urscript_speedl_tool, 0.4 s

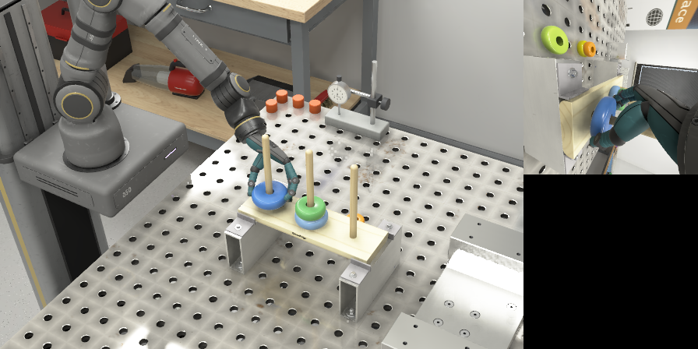R -46 967 1130, -19 71 -68, 96 0 -28, 63, tips 13 2 105, 18 79 106, 3 77 105. Base. Camera 1114, -4 63 78, 100 6 0

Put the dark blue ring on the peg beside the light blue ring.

speedl(in_tool([-0.136, -0.001, -0.136, 0.00, 0.00, 0.00]), a=5)
rq_move(102)
set_thumb([0.000, 0.000, 0.000])
set_index([0.000, 0.000, 0.000])
set_middle([0.000, 0.000, 0.000])
set_base([0.000, 0.000, 0.000])
